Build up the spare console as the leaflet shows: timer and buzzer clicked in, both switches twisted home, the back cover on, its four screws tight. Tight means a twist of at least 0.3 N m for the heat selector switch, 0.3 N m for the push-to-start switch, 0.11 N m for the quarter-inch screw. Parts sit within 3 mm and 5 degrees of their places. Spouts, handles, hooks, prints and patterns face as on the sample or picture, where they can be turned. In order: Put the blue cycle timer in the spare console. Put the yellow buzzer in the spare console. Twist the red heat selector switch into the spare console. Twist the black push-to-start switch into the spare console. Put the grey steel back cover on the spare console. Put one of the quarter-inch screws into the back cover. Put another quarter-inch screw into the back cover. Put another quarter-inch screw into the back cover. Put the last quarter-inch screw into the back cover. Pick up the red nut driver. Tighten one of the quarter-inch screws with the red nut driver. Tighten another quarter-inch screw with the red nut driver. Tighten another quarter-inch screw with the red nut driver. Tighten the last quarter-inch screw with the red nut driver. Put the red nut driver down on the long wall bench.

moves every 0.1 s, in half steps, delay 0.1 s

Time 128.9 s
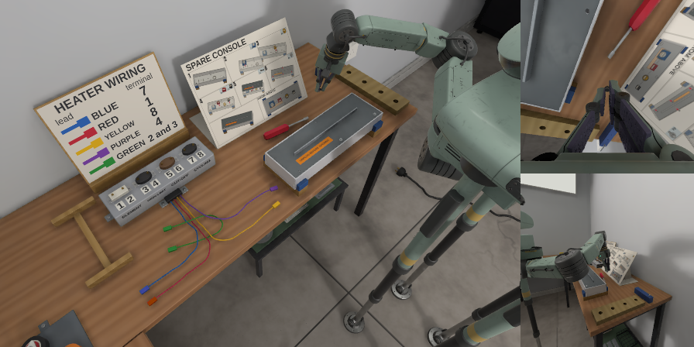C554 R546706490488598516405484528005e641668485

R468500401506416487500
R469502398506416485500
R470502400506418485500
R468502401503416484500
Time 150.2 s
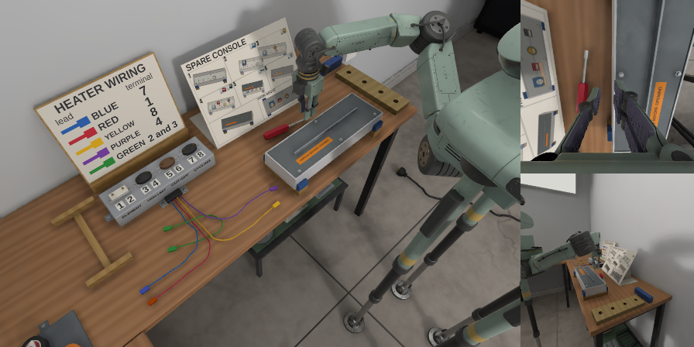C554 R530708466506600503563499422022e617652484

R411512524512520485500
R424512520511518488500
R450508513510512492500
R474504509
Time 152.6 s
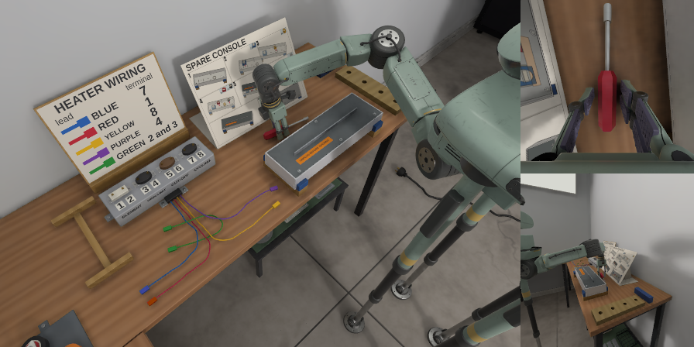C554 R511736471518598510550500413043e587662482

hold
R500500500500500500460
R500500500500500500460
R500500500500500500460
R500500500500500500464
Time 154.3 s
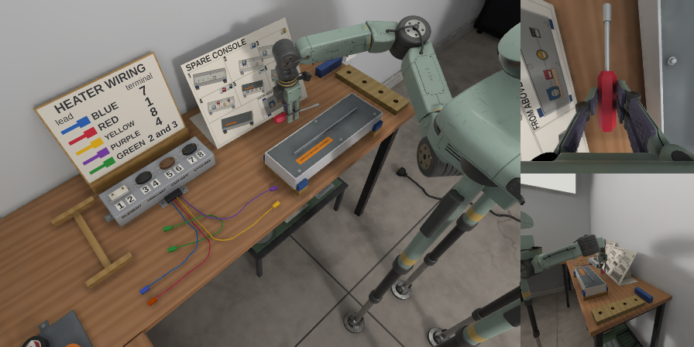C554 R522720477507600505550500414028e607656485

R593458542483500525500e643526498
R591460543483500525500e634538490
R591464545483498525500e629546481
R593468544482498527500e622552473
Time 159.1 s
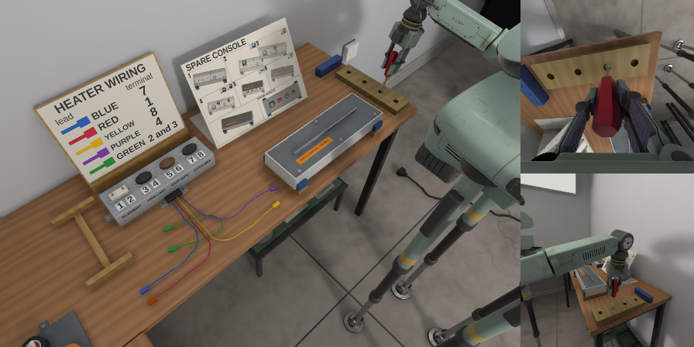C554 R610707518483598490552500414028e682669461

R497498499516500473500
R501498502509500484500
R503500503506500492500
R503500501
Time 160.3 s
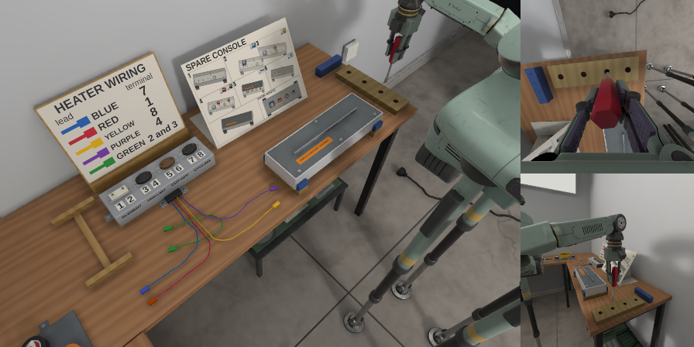C554 R610690517500600500561500421028e676654460

R489470474500420500500e498516511
R489480474497418499500e499506504
R490488476497416499500e499494498
R489492474500416500500e502502499
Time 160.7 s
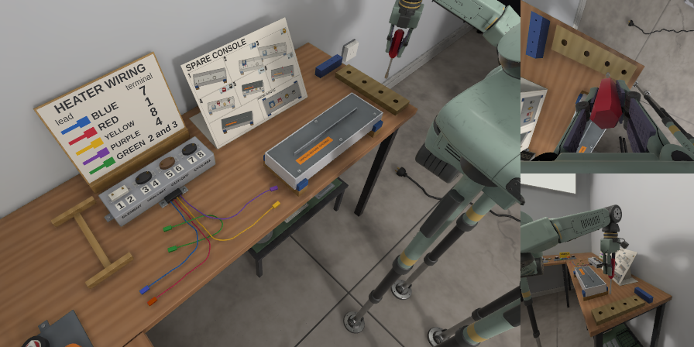C554 R607683512501600500595500468028e675654461

R489496474500416500500e504498494
R489498474498414501500e504498494
R489498474498414501500e503500497
R489500474498416501500e504498494
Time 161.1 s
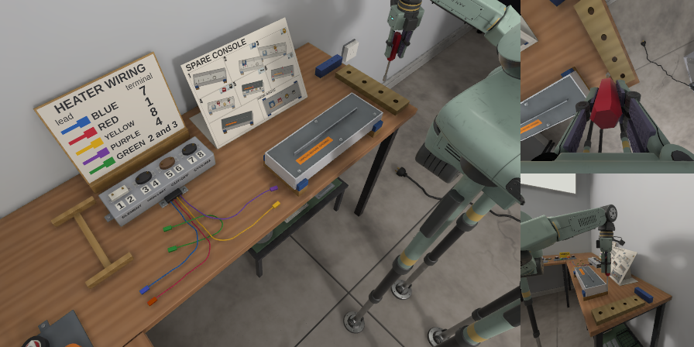C554 R605682506500600500595500530028e676653460

R489500474500418500500e502504499
R487500475500418500500e502496495
R487500475498416501500e502502499
R490500476498418501500e502500499
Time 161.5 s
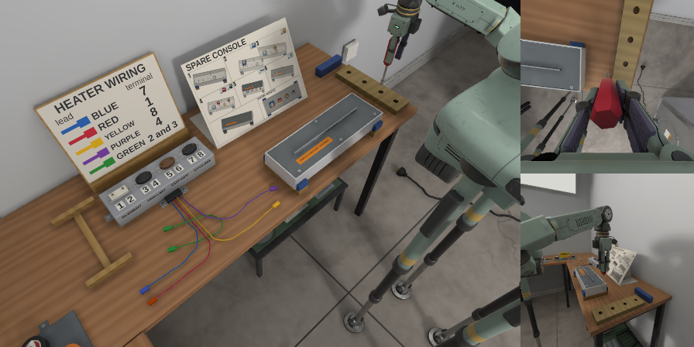C554 R602682501500600500561500579028e676653459

R489500474500416500500e502502499
R489500474500416500500e502494495
R489500474500416500500e501498497
R489500474498416501500e499508504
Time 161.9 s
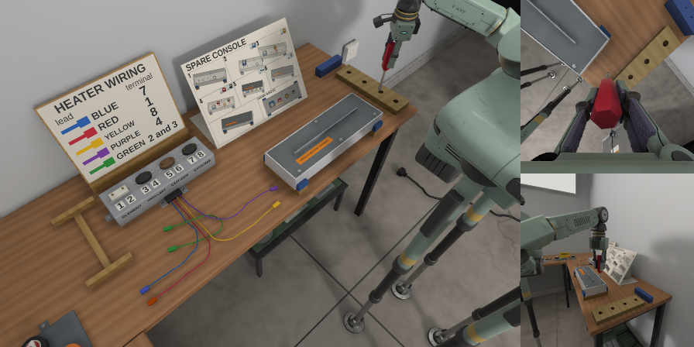C554 R600682495500600500504500600028e677653459

R489500474498414501500e500502500
R490500476500416500500e499502503
R489498474500416500500e499494498
R489500474500416500500e499500503
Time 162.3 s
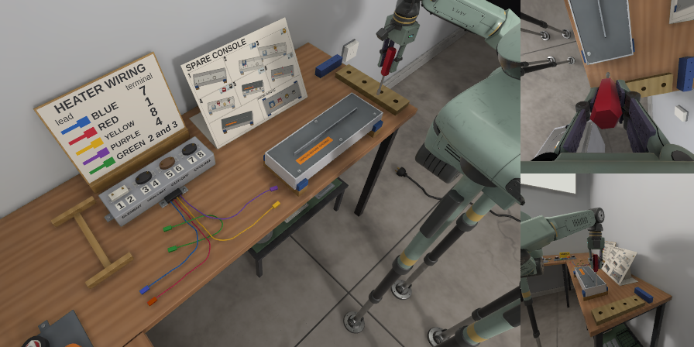C554 R598682490500600500444500583028e677653459

R489500474500416500500e499496498
R489500474498418501500e496504506
R489500474498418501500e498498501
R490500476500416500500e498504505
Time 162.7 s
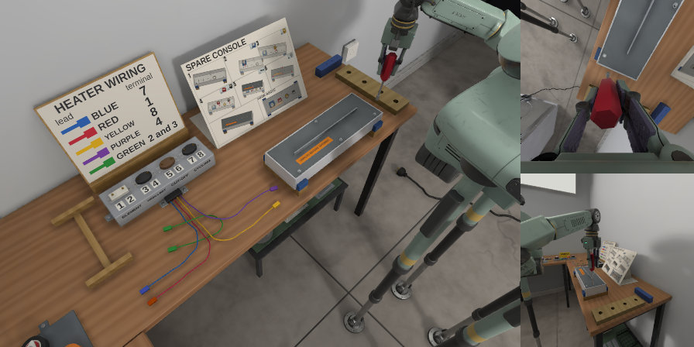C554 R595682484500600500406500535028e676653459

R490498476500416500500e496496501
R489500474500418500500e496504506
R489500474500418500500e497500503
R489500474498416501500e494506508
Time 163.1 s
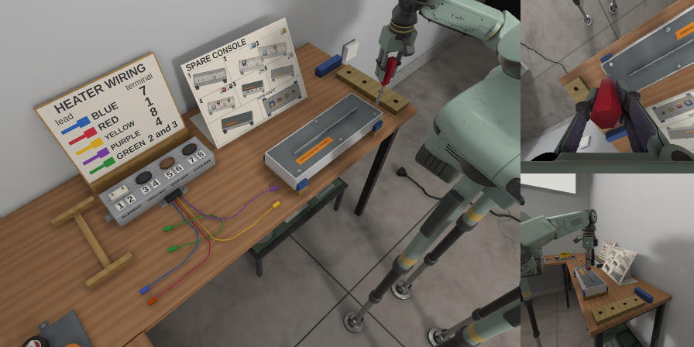C554 R593683479500600500403500475028e676653460

R490500476498418501500e495498504
R490504478500424500500e494510513
R492508484500446500500e493518517
R495512491500470500500e496520514
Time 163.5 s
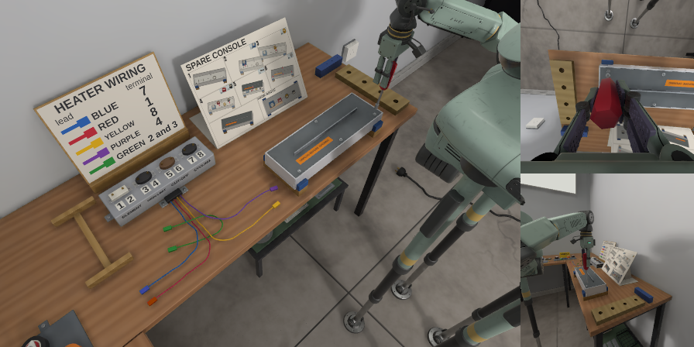C554 R591683474500600500432500426028e675654462

R499508496500488500500
R499502498500496500500
hold
hold
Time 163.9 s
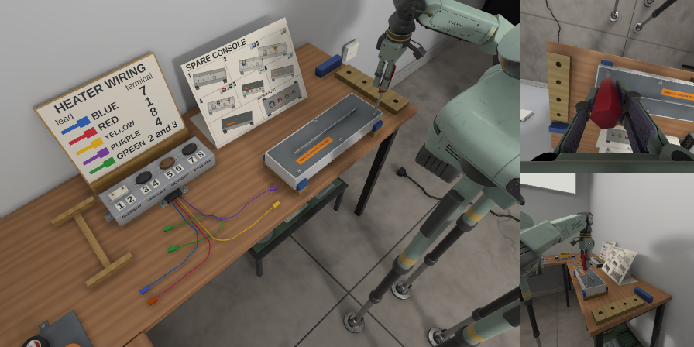C554 R591684473500600500439500421028e674657464

hold
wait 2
R498504501501482497500
R497508499501462496500e492500507
R496512499501454496500e494490500
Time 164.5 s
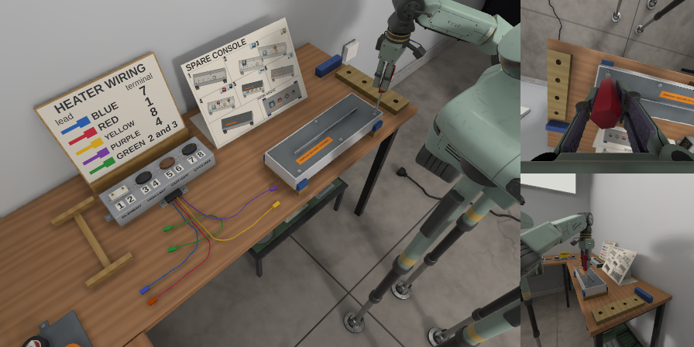C554 R590685473501600500447501415028e673657464

R497510499501462496500e494494502
R499508498501476497500
R500506500
R500508500500498500500
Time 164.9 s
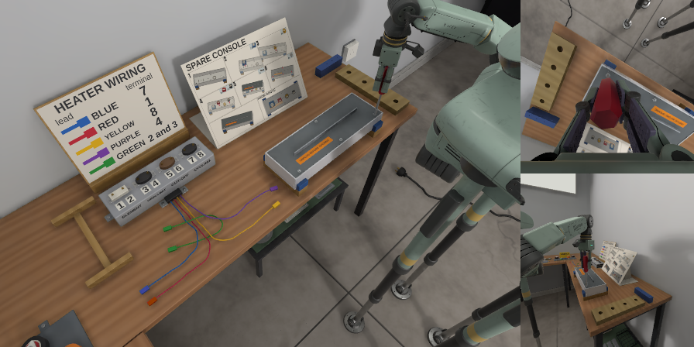C554 R590687473503600501468502405028e672657465

R500512500
hold
R500504500
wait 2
R501504504500532500500
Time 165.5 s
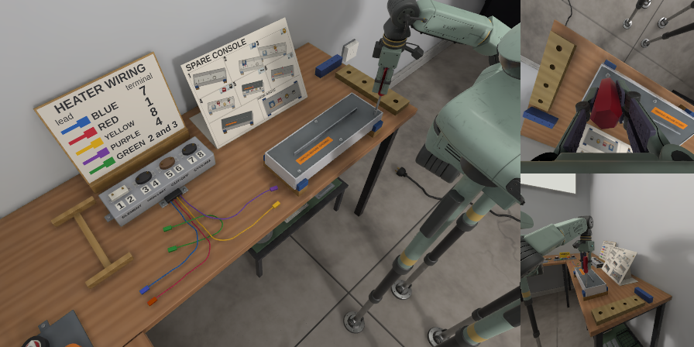C554 R590688473503600501468502405028e672658466

R502504506500566500500e509462471
R504504505500592500500
R506504506500608500500e512458462
R508504506500620500500e509480478
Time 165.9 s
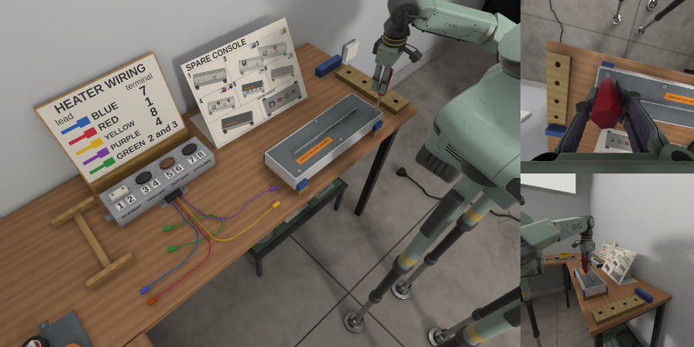C554 R590688474503600499434502425028e674652461

R508504506499622498500e509498490
R509504501499622498500e511502490
R508504499500620500500e513504487
R509504497500622500500e515508488
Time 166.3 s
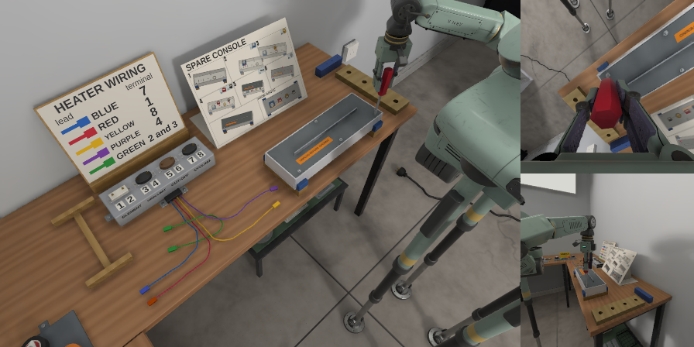C554 R592688474502600496400502501028e676649457

R509504497500620500500e514510491
R507504496500620500500e514508491
R506504494500622500500e513498483
R504504492500620500500e513494481
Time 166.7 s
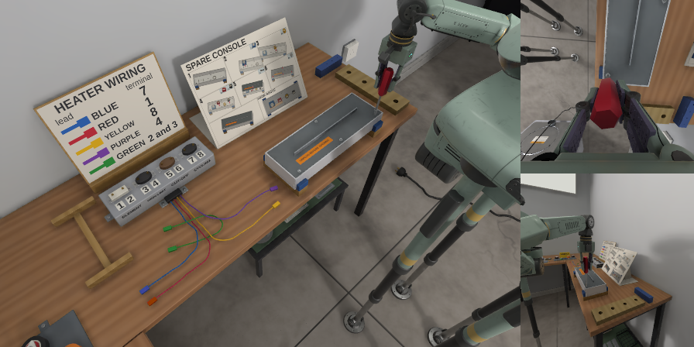C554 R594688474499600496437502578028e679651455

R501504491500618500500e509500489
R499504492500620500500e506508498
R497504492500622500500e504506499
R496504493500620500500e502500499
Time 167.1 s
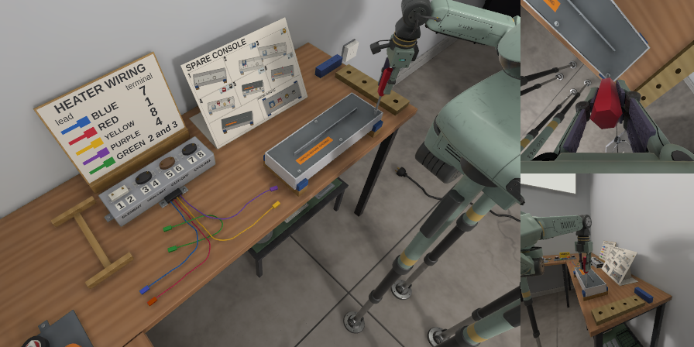C554 R594688472497600499519502598028e681650452

R494504494500622500500e499496498
R494504496500618500500e498500505
R492504496500618500500e494498506
R491504499500620500500e491500511
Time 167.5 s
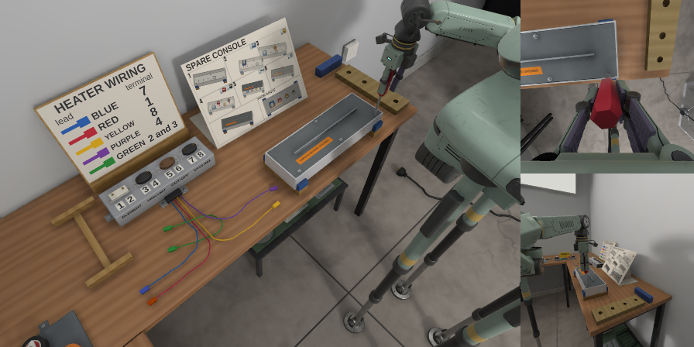C554 R593688470497600502587502550028e681650452

R492504501500620500500e487500513
R491504503500622500500e488500515
R491504503500622500500e486496513
R491504505502622499500e486496513
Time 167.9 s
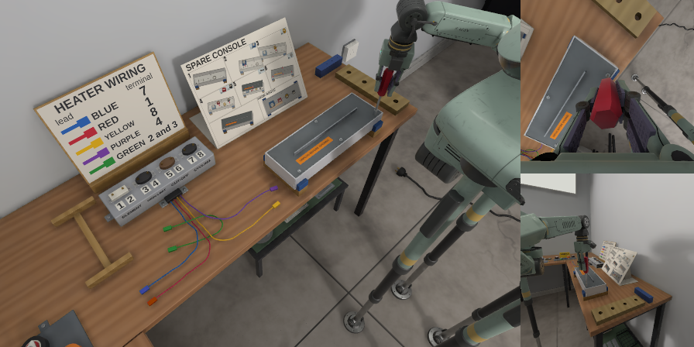C554 R591688470499600503594502466028e678649455

R494504506502614499500e489496510
R496502508500598500500e492500509
R498502507500576500500e494504508
R499494504500544500500
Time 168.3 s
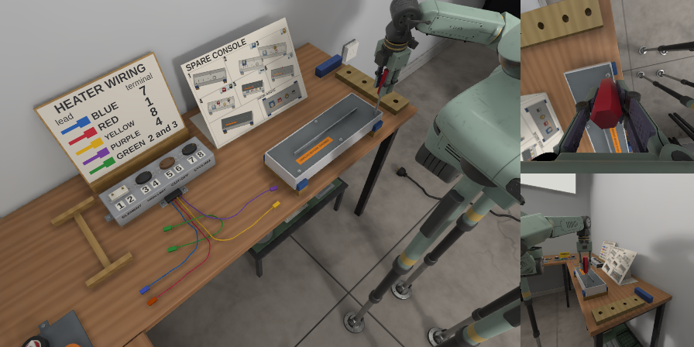C554 R590689471502600503541502409028e675648457

R500488500502510499500e497500503
R501488497502472499500e498514513
R502496495500438500500e504514507
R504500494500408500500
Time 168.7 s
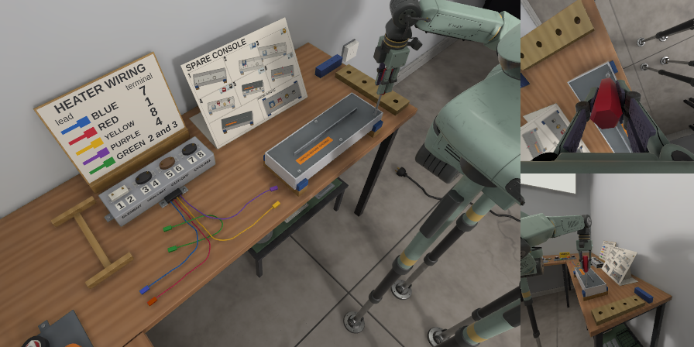C554 R590687471503600503531502405028e675650459

R506500494500390500500e506532513
R507500496500384500500e511520501
R508500497500380500500e515506488
R508500499500382500500e515504488
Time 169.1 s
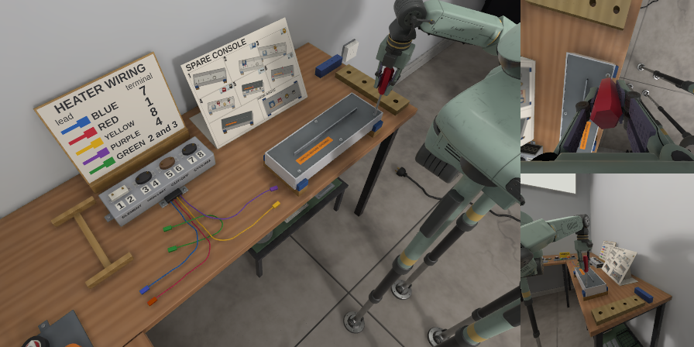C554 R591687470500600504588502452028e676655460

R508500499500382500500e512508492
R509500501500380500500e511514496
R510500503500382500500e510506492
R506500506500382500500e506500494
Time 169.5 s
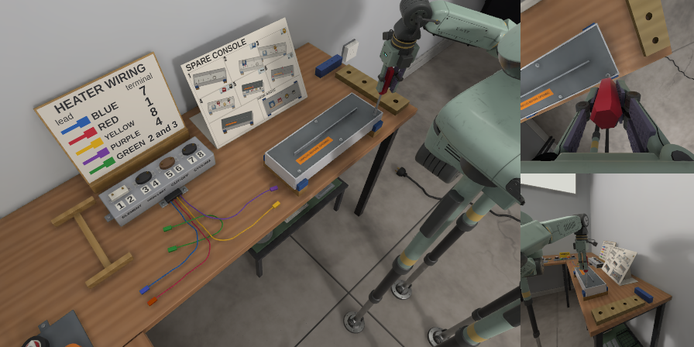C554 R593687470497600502593502536028e679657459

R504500507500382500500e501504502
R503500509500382500500e500500500
R503500509502382499500e498498501
R501500508502380499500e497488497
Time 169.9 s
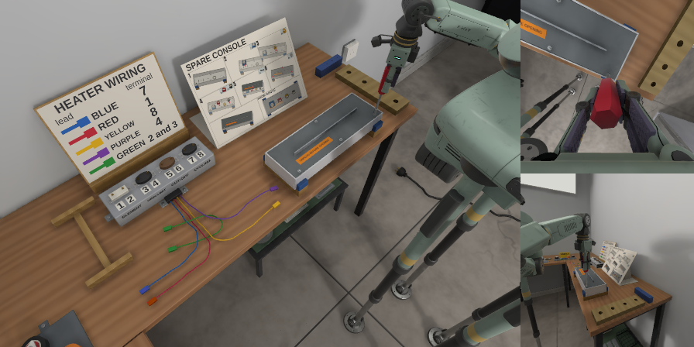C554 R594687472496600499533503594028e680657458

R498500507500380500500e492490503
R496500508500382500500e490494508
R494500508500380500500e489496510
R494500506500382500500e488492508
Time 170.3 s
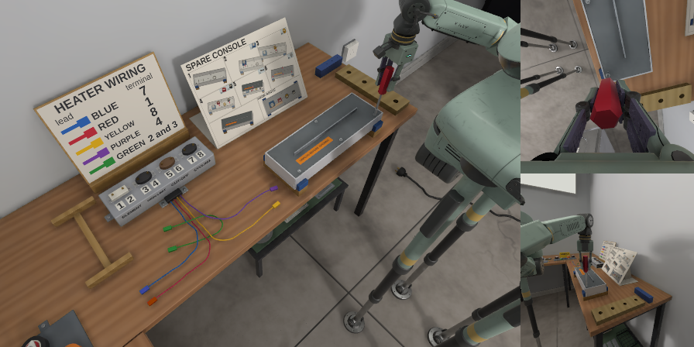C554 R594687473498600496448502585028e678656459

R493500504500382500500e487490506
R492500503500382500500e485496512
R492500501500380500500e486500513
R491500499500380500500e487496511
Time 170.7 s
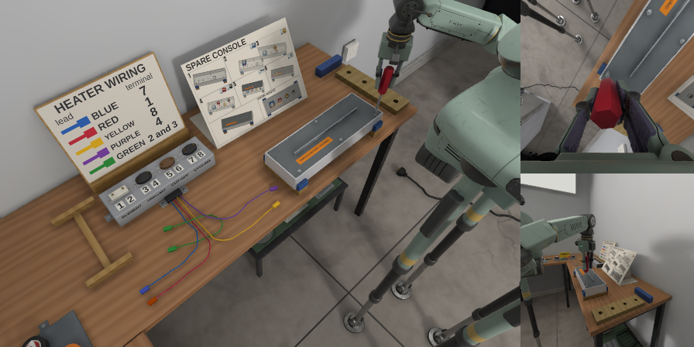C554 R592687474502600496401502516028e676654461

R490500497500382500500e491492505
R492500496500404500500e492502509
R494502496500426500500e498496501
R497508497500460500500e502494495
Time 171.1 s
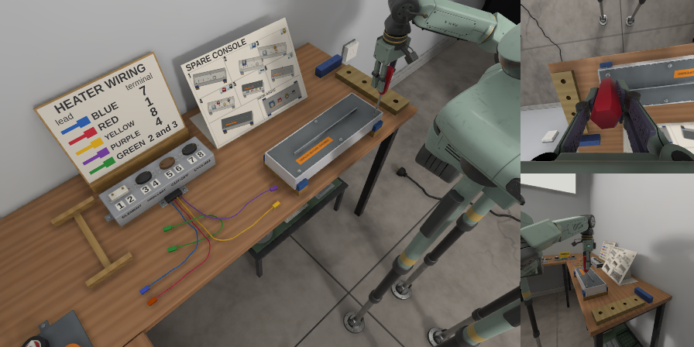C554 R590687474504600499421502439028e673654463

R499512498500486500500e505500496
R500510500e504504499
hold
hold
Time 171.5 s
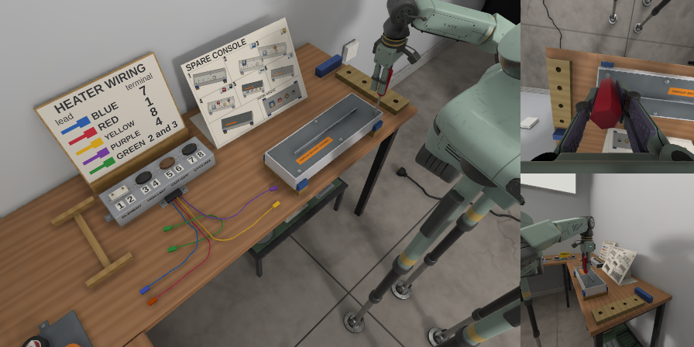C554 R590689474504600499433502425028e673654462

R503504501500532500500
R506504504500568500500
R508504504500596500500e512476475
R508504504500610500500e511490483
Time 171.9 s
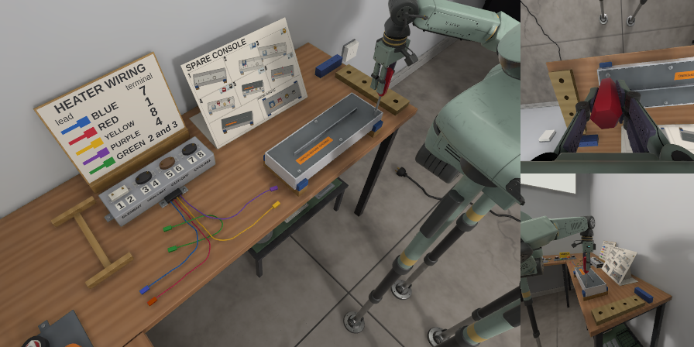C554 R591689474503600498414502449028e675651460

R509504501500622500500e511500488
R509504501500622500500e511506490
R508504499500624500500e514502485
R508504497500622500500e514500485
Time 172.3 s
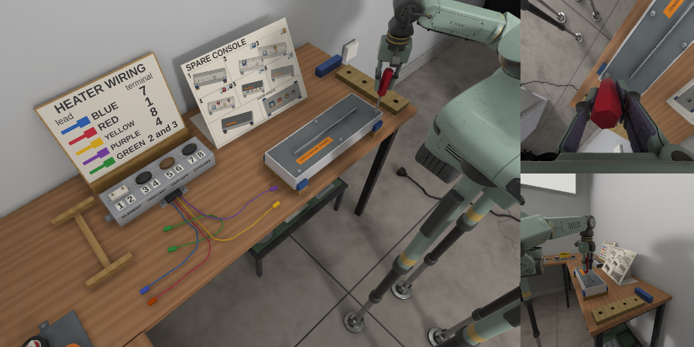C554 R592689474501600496405502532028e677650457

R506504494500624500500e514504487
R506504494500620500500e513508489
R504504492500622500500e513506489
R502504493500622500500e511500488
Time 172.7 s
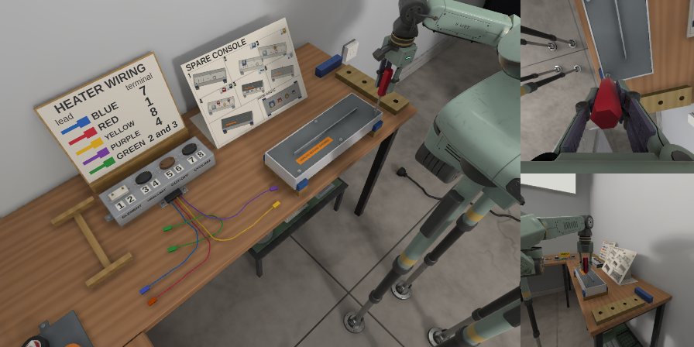C554 R594689473498600497466502594028e680650454

R499504492500622500500e507506496
R497504492500624500500e506506498
R496504493500620500500e503498497
R496504493500618500500e500498500
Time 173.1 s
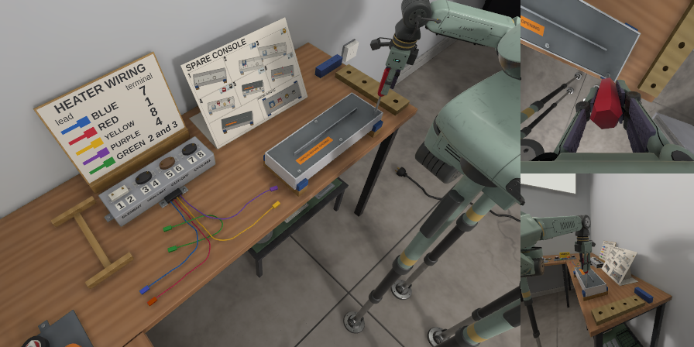C554 R594689471496600500550502586028e681650452

R494504496500616500500e497500503
R492504496500614500500e494502508
R491504499500620500500e491498510
R491504499500622500500e487498513
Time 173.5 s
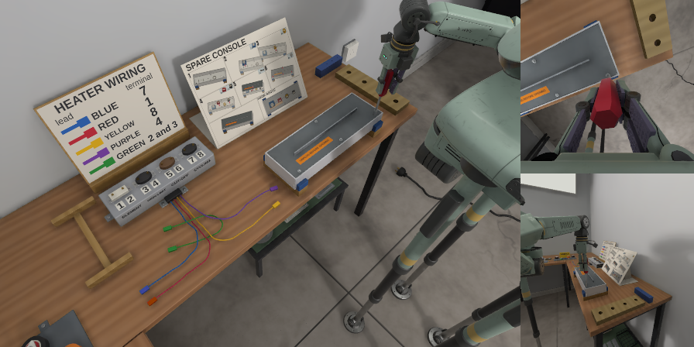C554 R592689470498600503598502521028e680650453

R491502503500622500500e487496513
R491502505500622500500e486500515
R493502504500622500500e486500515
R494504506502622499500e489496510
